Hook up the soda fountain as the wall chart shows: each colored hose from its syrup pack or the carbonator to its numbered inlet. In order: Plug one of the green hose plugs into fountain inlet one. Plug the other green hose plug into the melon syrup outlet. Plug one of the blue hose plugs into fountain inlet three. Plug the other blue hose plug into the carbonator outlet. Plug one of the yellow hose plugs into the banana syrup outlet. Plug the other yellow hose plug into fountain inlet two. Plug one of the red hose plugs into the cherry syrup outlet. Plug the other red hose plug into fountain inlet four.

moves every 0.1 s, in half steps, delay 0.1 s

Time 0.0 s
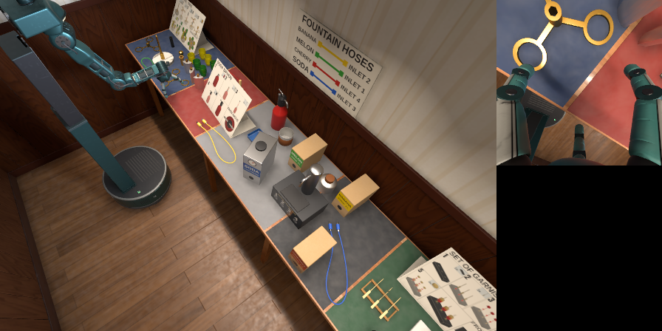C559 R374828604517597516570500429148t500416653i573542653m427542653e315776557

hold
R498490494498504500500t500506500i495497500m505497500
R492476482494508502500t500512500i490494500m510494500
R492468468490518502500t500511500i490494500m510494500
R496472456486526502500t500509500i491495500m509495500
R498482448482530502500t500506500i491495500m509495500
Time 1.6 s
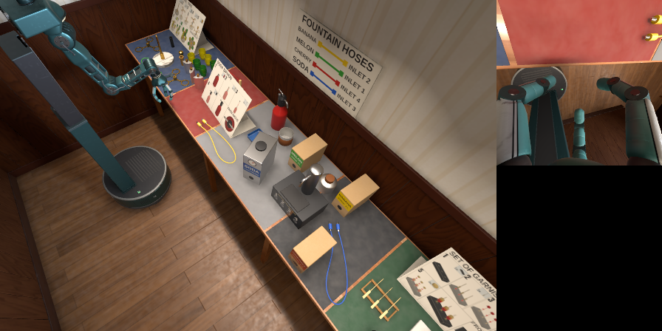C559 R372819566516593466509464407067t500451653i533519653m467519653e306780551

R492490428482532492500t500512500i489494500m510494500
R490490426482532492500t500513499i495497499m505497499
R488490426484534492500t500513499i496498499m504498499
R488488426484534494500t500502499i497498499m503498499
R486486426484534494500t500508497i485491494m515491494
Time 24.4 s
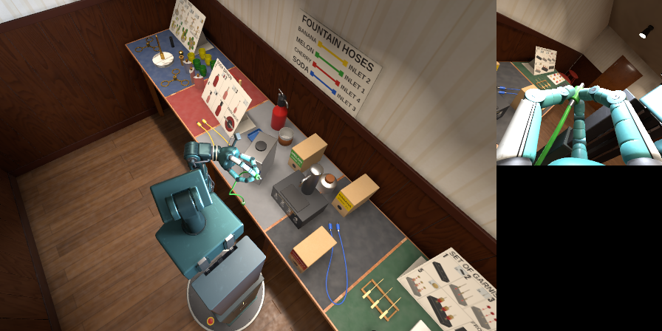C559 R510713367580500440441479422011t500484650i507504647m486508650e453775384

Rt498524485i497496498m524475476
Rt498524485i497496498m524475476
Rt498524485i497496498m524475476
Rt498524485i497496498m524475477
Rt498524485i497496498m524475477
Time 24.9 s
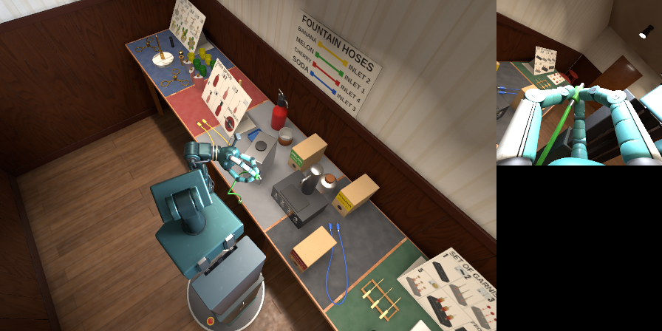C559 R510713367580500440441479422011t500484650i507504647m486508650e453775384

R506504506500498502500t498524485i497496498m524475477
R520512520502490504500t498524485i497496498m524475477
R536524538502480506500t498524485i497496498m524475477
R552538554502472506500t498525484i495495497m526474475
R562548564502468502500t498525484i495495497m526474475
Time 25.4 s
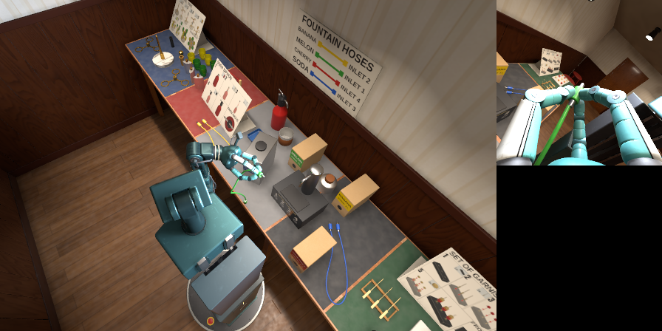C559 R514716372584502445447478418011t500484650i507504647m486508650e456776383

R564556568502464498500t498528481i491492494m529473470
R558562566500462496500t498531478i487490490m532472466
R552570562498462494500t498532477i486490489m533471464
R546578558496462492500t498530479i486490489m533471465
R536588552494462490500t498528481i486490489m531472467
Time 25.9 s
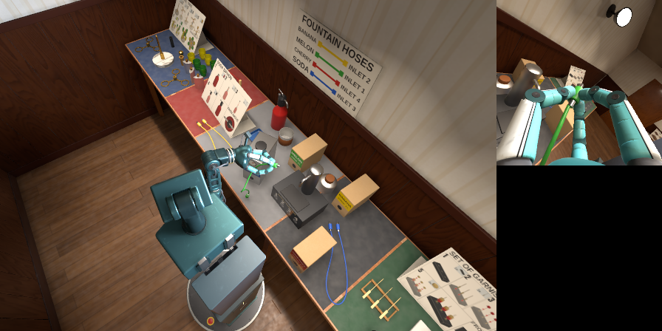C559 R530731389596501473474479406010t500484650i506504647m486508650e466790369

R524596544492462490500t498528481i487490489m531472467
R512604534488464492500t498530479i487490490m532471466
R500608522486466496500t498531478i487490490m532471465
R490610510484470500500t498530479i488491490m532471466
R484610502482474502500t498525484i493493495m527473472
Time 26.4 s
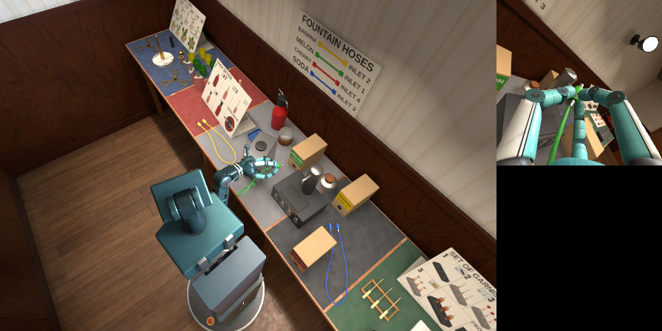C559 R535756401600493505503471404010t500484650i506503647m486508650e465804339

R480608494480476506500t498520488i498497498m522476479
R480606486480476512500t498523486i498497499m524475477
R478606480478476516500t498524485i498496498m524475476
R478604474478478518500t498524485i498496498m524475476
R480602470478478520500t498524485i498496498m524475477
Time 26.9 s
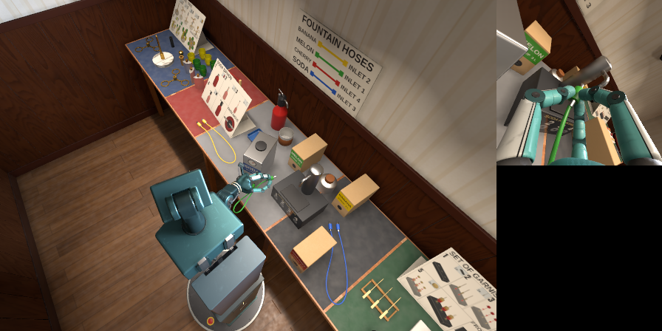C559 R530785399596504527526456414010t500484650i507504647m486508650e458807315

R482600466478478522500t498524485i497496498m525475476
R486600464478476522500t498524485i498496498m524475477
R492600462480476522500t498524485i498496498m524475477
R498598464480474520500t498524485i497496498m525475476
R502590472484476518500t498524485i497496498m524475476
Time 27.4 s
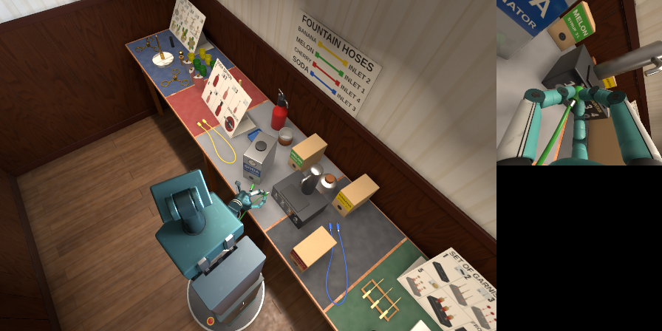C559 R526813391586528543552448432010t500484650i507504647m486508650e448805303

R512572486490484516500t498524485i498496498m524475477
R518548498494494510500t498524485i497496498m525475476
R514524502496498506500t498524485i498496498m524475477
Rt498524485i498496498m524475477
R500500500t498524485i498496498m524475477
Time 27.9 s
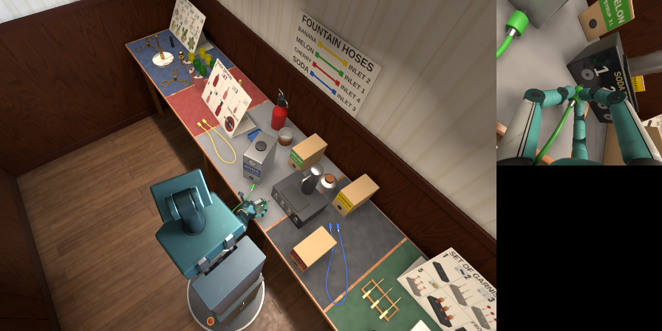C559 R528830387576541550565450443010t500484650i507504647m486508650e445805307

Rt498524485i498496498m524475476
Rt498524485i498496498m524475476
Rt498524485i498496498m524475477
Rt498524485i498496498m524475477
Rt498524485i498496498m524475477
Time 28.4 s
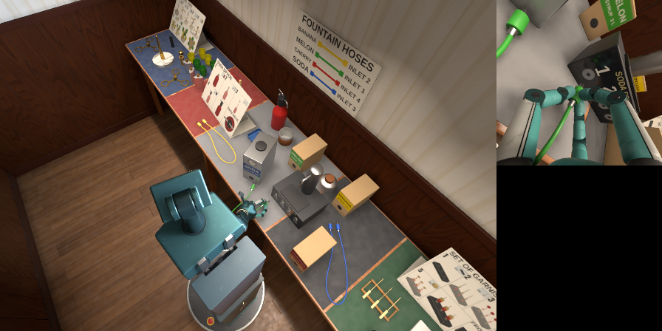C559 R528830387576542550565450443010t500484650i507504647m486508650e446805307

Rt498524485i498496498m524475476
Rt498524485i498496498m524475476
R504500502498500500500t498524485i498496498m524475477
R516500512496502498500t498524485i498496498m524475477
R526500520492502496500t498524486i498496499m524475477
R532498524492502498500t498524486i498496499m524475477
R530498522492502498500t498524485i498496498m524475477
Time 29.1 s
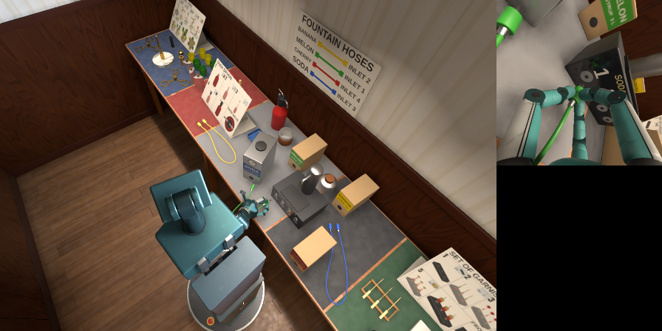C559 R531830389577542548564447444010t500484650i507504647m486508650e449806309

R520500516t498524485i498496498m524475477
R510500508t498524485i498496498m524475477
R506500504t498524485i498496498m524475477
R506500504t498524485i498496498m524475477
R506500504t498524485i498496498m524475477
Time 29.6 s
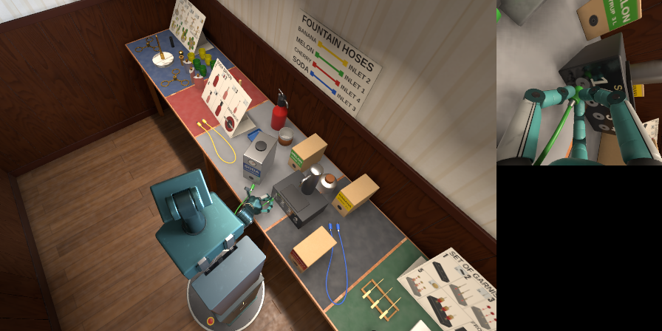C559 R536830393578543546563445446010t500484650i507504647m486508650e454807314

R506502502t498524485i498496498m524475477
R506502502t498524485i498496498m524475477
R504498502t498524485i498496498m524475477
R504498504t498524485i498496499m524475477
Rt498524485i498496499m524475477
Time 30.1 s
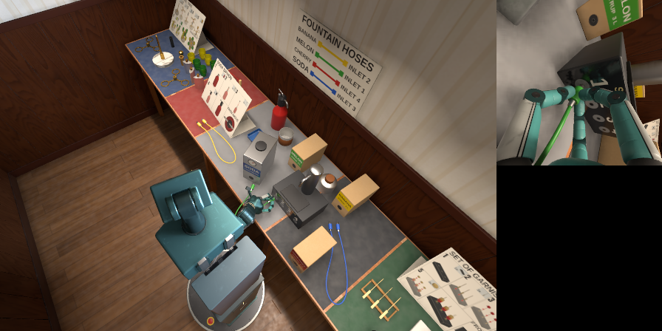C559 R538830394577543546563445446010t500484650i507504647m486508650e455807315

R504498504t498526483i495494497m527474474
Rt498529480i491492493m530473469
Rt498532477i487490490m533472465
Rt498531478i487489490m533471464
R504502502504500502500t498528481i487490490m531472467
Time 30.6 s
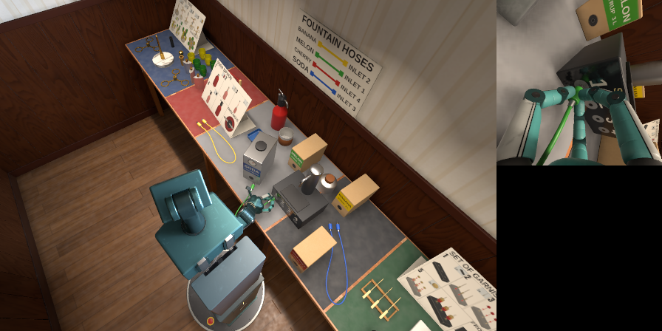C559 R538830394577543546563445446010t500484650i506504647m486508650e456807315

R510502504516500510500t498528481i487490490m530472468
R514504506526500518500t498529480i488490490m531472467
R518504508530500522500t498530479i488490490m532471466
R520506508530500522500t498530479i488490490m531472466
R520506508532500522500t498529480i488490491m531472468
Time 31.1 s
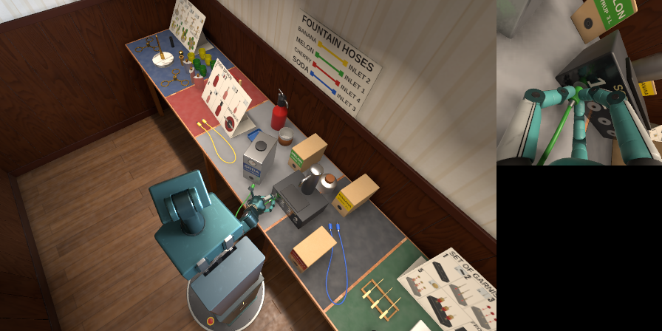C559 R539830394573544553568461438010t500484650i506504646m486508650e456807316

R522506510524500518500t498528481i488490492m530472469
R520506514502500502500t498528481i488490492m530472469
R520506518480500486500t500527482i475485477m534480471
R518506520470500480500
R512506516472502482500
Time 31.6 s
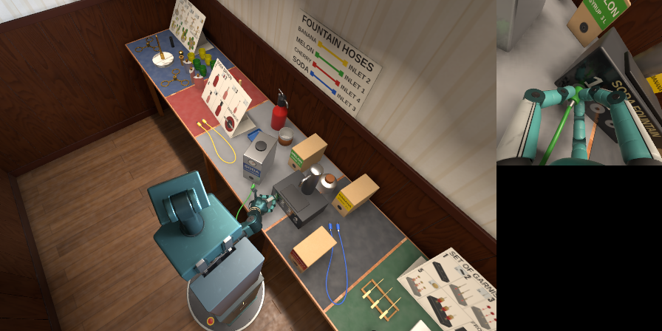C559 R541830395570543557571471435010t500484649i506504646m486508649e457807317

R510504512
R508504508494500496500
hold
hold
R504502504
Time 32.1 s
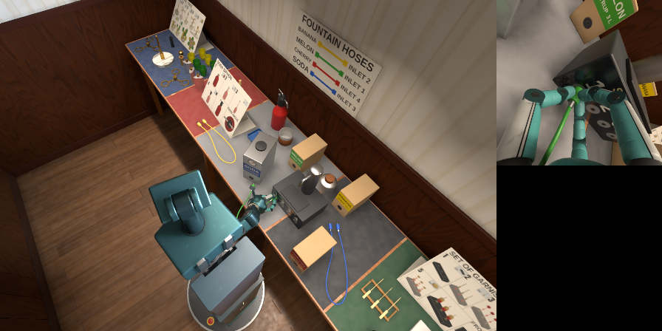C559 R541830395574544551567458439010t500484649i506503646m486508649e457807317

R500500502
R498500500
hold
hold
R502502502t500523487i481489484m530483477
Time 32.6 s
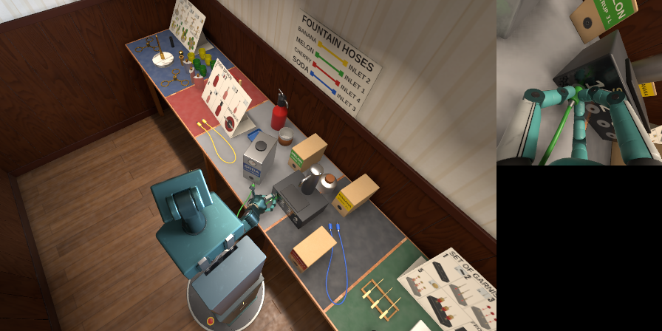C559 R540829395574544551567457439009t500484649i505503646m486508650e457807316

Rt500518491i487493491m524486484
Rt500511495i493496495m516491491
R498502500t500504498i497498498m506496497
R492500496t500500499i499500500m501500500
R482496488t500500499i501500500m500500499
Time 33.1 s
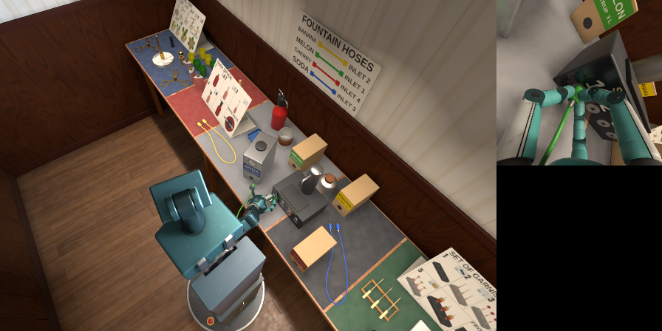C559 R540829395574544551567457439011t500483650i506503646m485509651e457807316

R470490480t500500499i502501500m500500499
R460474474t500500499m500500499
R460464472t500498501i507504502m498501500
R474474480t500497502i510506504m496502501
R492490492t500496503i510506505m496502502
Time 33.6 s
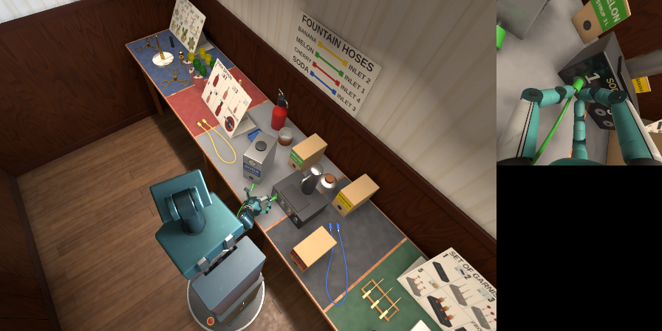C559 R533825390574544551567457439015t500481649i508505646m484509650e450806311

R500498500t500496502i508505504m497502502
Ri505503503
hold
Ri502501501
R500496500t500497500i503502500m497502500
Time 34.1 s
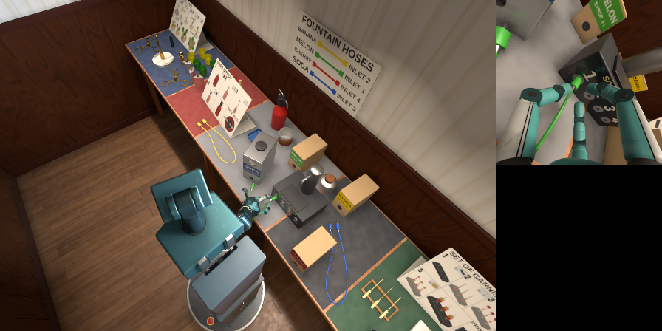C559 R531823389574544551567457439030t500476652i520511652m480512652e449806311

R498476498502502506500t500493500i507504500m493504500
R500452496506506512500t500493500
R510436500508512520500
R522430510508516528500
R534432518508520530500
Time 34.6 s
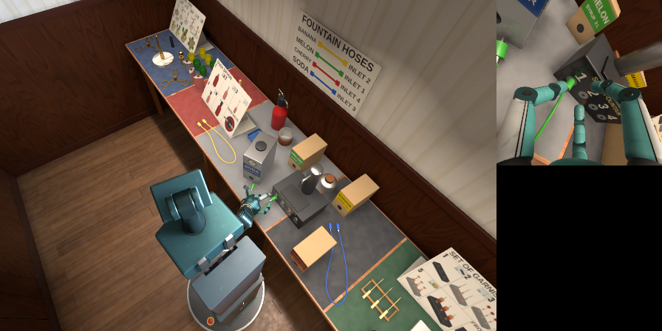C559 R532815389572548549568465435045t500469652i526515652m474515652e452807313

R538440526508522530500
R538448532510522530500
R538452536510524530500
R534458538510524530500
R532464542510522530500
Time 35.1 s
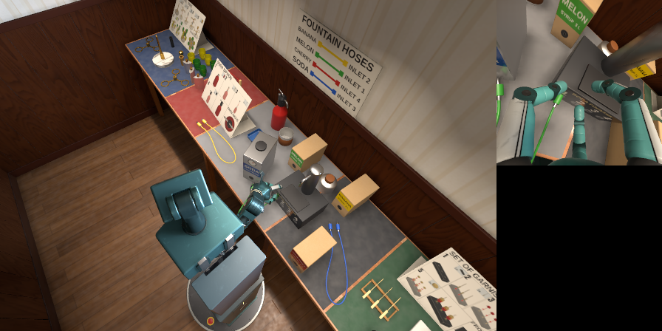C559 R541800395566564540560489420046t500469652i527515652m473516652e474805329

R530470546510522528500
R528474550512524528500
R524480550514522528500
R522484550514522528500
R520490550514520528500
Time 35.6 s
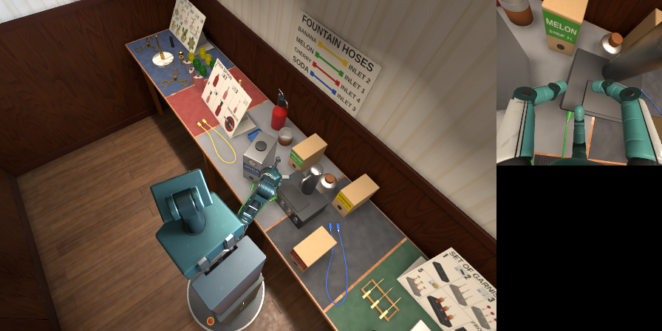C559 R549793407555576535541511410046t500469652i527515652m473516652e489798342

R518496552516520528500
R516502552516520528500
R514506552516520528500
R512512554516520528500
R508516554516520528500
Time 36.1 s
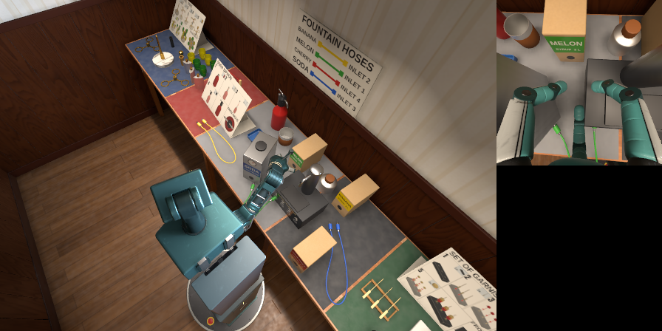C559 R553792421540584536518532407046t500469652i527515652m473516652e495792350

R506524554516518530500
R506530554516518530500
R504536552514518530500
R502542552514518530500
R500548552514518530500
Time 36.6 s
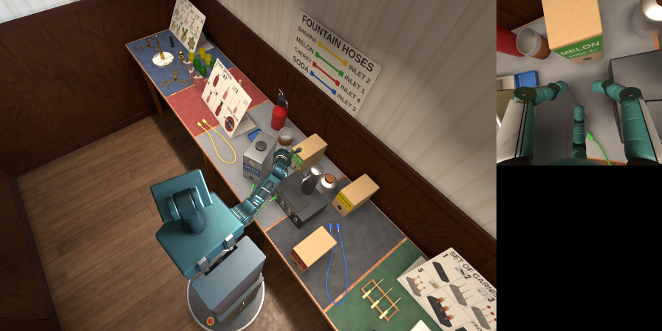C559 R555799436523588542491545411046t500469652i527515652m473516652e498788355

R498554548514518528500
R498554534510514522500
R498552522506508512500
R498566512
R498584504502500502500
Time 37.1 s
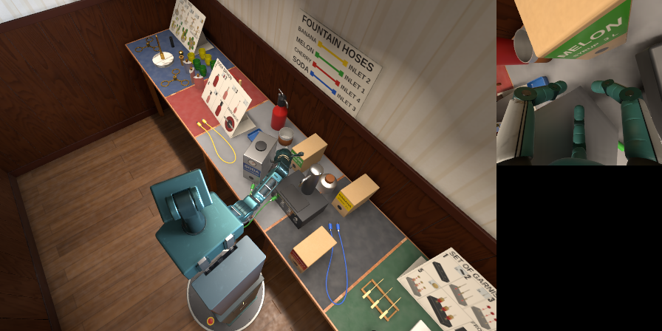C559 R554813447509587549469549419046t500469652i527515652m473516652e498786358

R500584498
R502572498
R500558498
R498540498
R498520498
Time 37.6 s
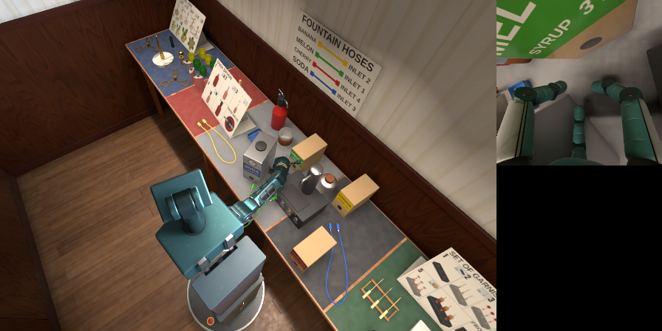C559 R554832447508587549468549419046t500469652i527515652m473516652e498787357

R500508500
hold
hold
R494498504498502500500
R486498508
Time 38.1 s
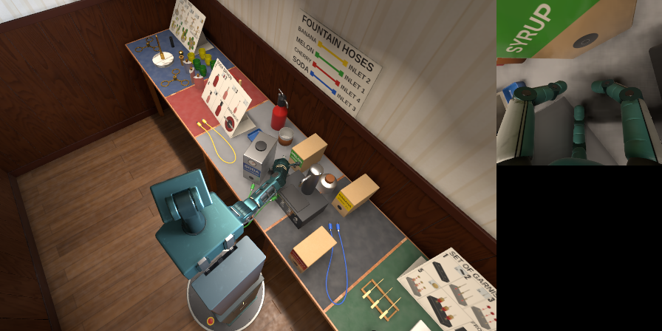C559 R554835447508587549468549419046t500469652i527515652m473516652e498787357

R484498508
R484500508
R480500512
R474500516
R470500520m496503501
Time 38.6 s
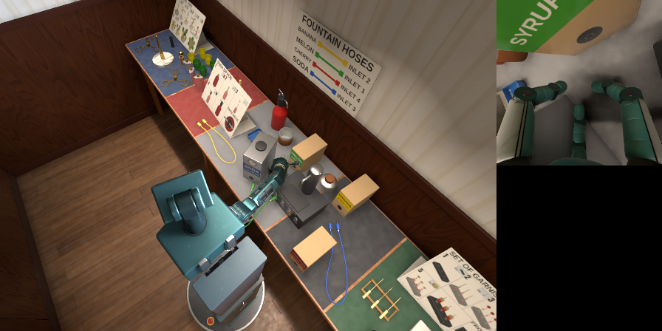C559 R553835448509587549468549419043t500469652i527515652m476514652e496787358

R466502522500502500500m493504501
R468502524m491505501
R468502522m489507501
Rm487508501
Rm485509501
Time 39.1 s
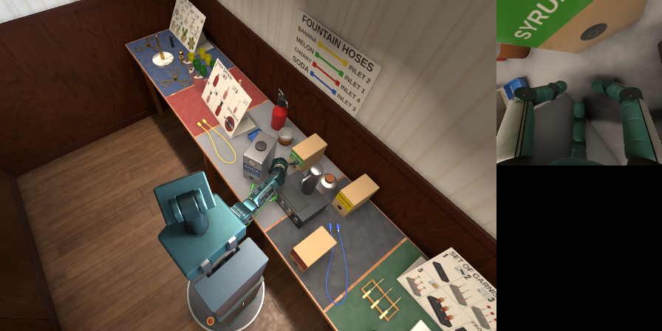C559 R552834448508586550471550419040t500469652i527515652m481511651e496788357

Rm483510502
Rm482510502
R472502518m482511501
R474502516m482510501
Rm482510500
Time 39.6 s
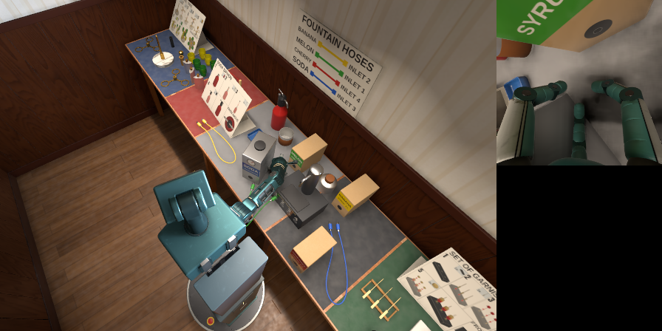C559 R551835449508586550471550419043t500469652i527515652m477513652e496788358

hold
R468502516m483510500
R460502520
R452502524
R446502528
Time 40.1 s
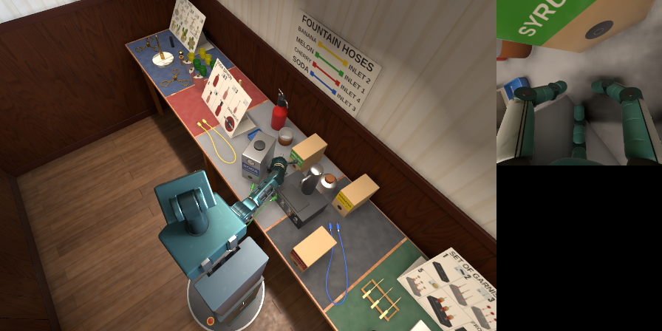C559 R551835450508586550471550419045t500469652i527515652m474515652e495788358

R442502530
R438502532m483510500
R438506532
R438510532
R438512532
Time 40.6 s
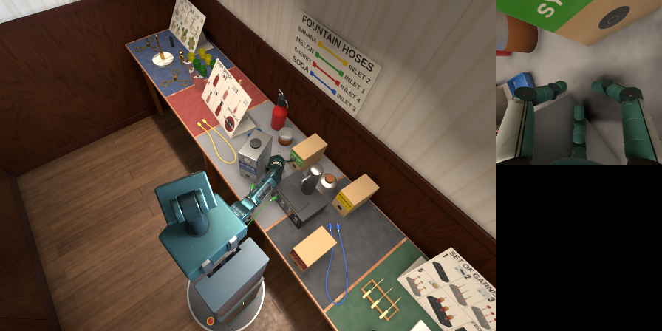C559 R547833452508586551472551419045t500469652i527515652m474515652e494788358

R440514532m482510500
hold
hold
R464514518
R476512510m482510500
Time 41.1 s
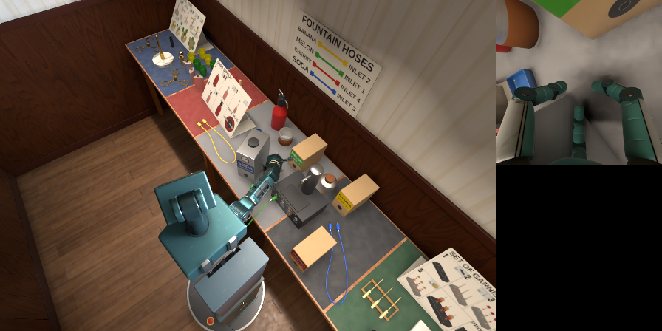C559 R545834453507586550472550418045t500469652i527515652m473515652e493788359

R488508504
R496500500
R494500498
R492498498m489506500
Rm492505500
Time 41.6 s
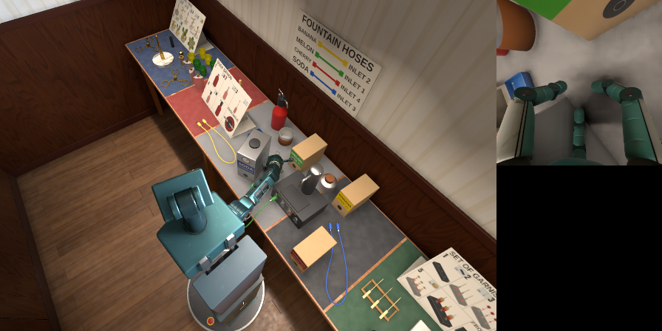C559 R546835453508586550470550419051t500469652i527515652m466520653e493788359

R490498500m494503500
Rm496502500
R488500502m498501500
R476500508m499500499
R462500516500504502500m500500499
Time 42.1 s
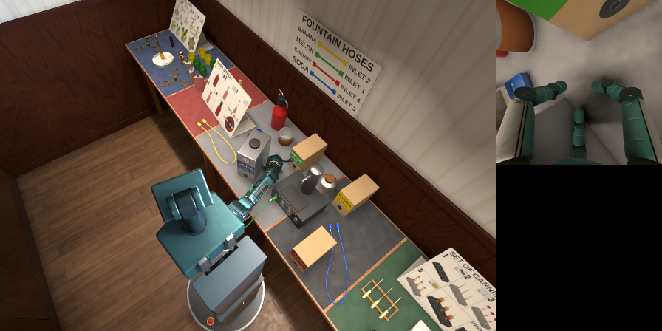C559 R546835452509587549469549419051t500469652i527515652m466519653e493788359

R454502522m499500499
R448502528m497502500
R446502532m493504501
R446504534
R452504532496506502500m486508502
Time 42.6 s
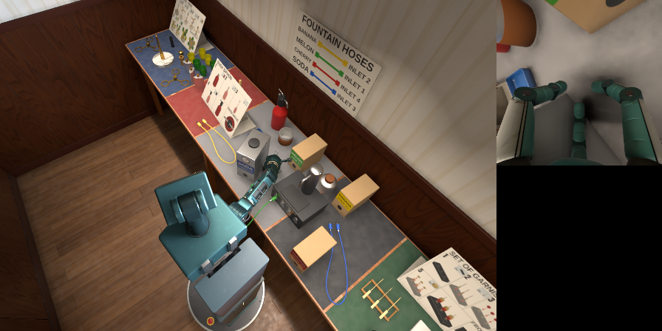C559 R543834453508586550470550419040t500469652i527515652m480511651e491790358

R456506528m484509502
Rm482510501
Rm481511501
Rm480511501
Rm480512501
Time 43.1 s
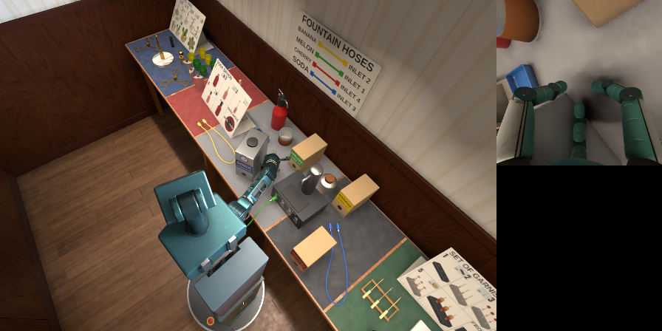C559 R541834455507586550471550418041t500469652i527515652m479512652e490789359

R468504518m480512501
R470504516496510500500m480512500
R470502514m481511500
hold
hold
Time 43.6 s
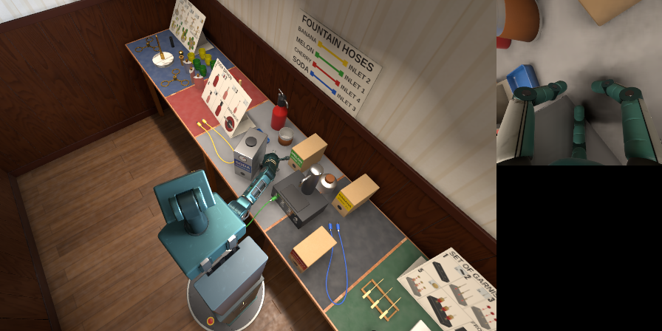C559 R540835455507586550470550419046t500469652i527515652m472516652e490789360

R474502510
hold
R476502508m486508500
R486502502
R502500494m487507500
R516498484
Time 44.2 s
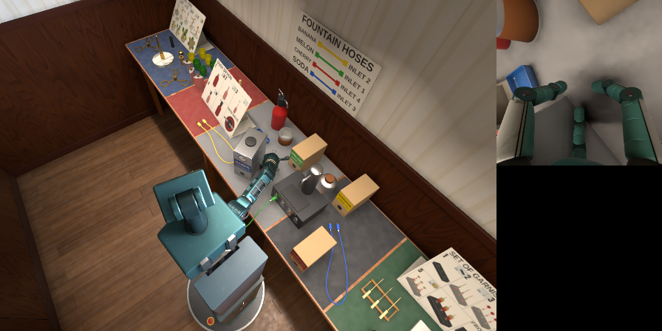C559 R540835455507586550469549419049t500469652i527515652m468518653e490789360

R526492478t500502500i498499500m496502499
R542470470496502490500t500505500i496498500m509495500
R550448468492500480500
R542446472488498472500t500504500i496498500m510494500
R530454482484496468500t500504500i496498500m511494499
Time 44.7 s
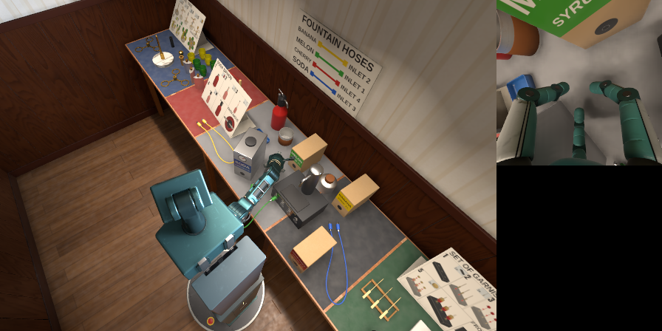C559 R549827449516587546473548417044t500473652i524514652m468518653e492789358

R518470496484494464500t500502499i497498499m504498499
R510484506486496464500t500513495i483490492m516491493
R508498508488496464500t500501500i499500500m503498500
R510502506488496464500
R518506498488498464500t500498501i502501501m500500501
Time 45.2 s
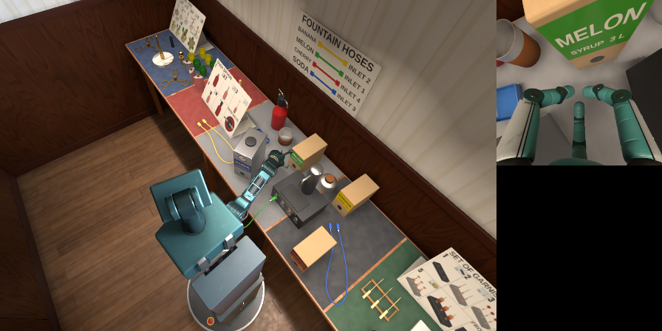C559 R555822448542583536491543410022t500481651i515508650m481511650e490790359

R526506488490500462500t500497501i504502501m500500501
R532506486492500468500t500498501i503501501
R534502490494498474500
R526500494496498484500
R510502498498500494500
